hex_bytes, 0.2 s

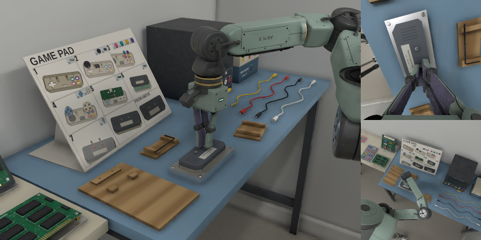R 66 434 849, 0 100 0, -69 0 72, 5. Base. Camera 487, 0 41 91, 100 0 0

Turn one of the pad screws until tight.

8057DE8017FC7FFDA5FFF800800800
